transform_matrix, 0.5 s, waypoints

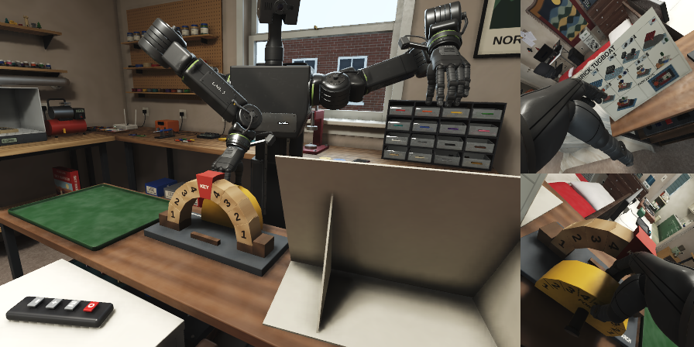R 428 -21 105, 0 0 -100, 97 -25 0, 35, tips 13 14 104, 20 62 105, 5 62 105, -8 34 53, -18 33 48. L 376 428 342, 0 0 -100, -100 0 0, 81, tips 13 10 103, 18 -89 104, 3 -89 105, -11 -90 102, -24 -88 86. Base. Camera 1098 223 353, -93 -23 -27, -25 97 2
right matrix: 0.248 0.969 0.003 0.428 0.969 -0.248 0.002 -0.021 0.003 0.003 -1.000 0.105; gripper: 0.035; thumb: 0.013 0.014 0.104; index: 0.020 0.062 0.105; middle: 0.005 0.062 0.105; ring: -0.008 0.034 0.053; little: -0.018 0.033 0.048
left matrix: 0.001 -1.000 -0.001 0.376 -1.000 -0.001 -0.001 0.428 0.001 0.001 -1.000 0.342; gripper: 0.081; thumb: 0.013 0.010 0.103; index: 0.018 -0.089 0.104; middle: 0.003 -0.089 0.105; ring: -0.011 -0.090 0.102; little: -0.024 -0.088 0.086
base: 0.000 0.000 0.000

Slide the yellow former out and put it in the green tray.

right matrix: 0.248 0.969 0.003 0.414 0.969 -0.248 0.002 -0.033 0.003 0.003 -1.000 0.150; gripper: 0.020; thumb: 0.015 0.037 0.099; index: 0.019 0.051 0.103; middle: 0.004 0.049 0.101; ring: -0.008 0.034 0.050; little: -0.017 0.033 0.045
left matrix: 0.001 -1.000 -0.002 0.376 -1.000 -0.001 0.000 0.428 0.000 0.002 -1.000 0.342
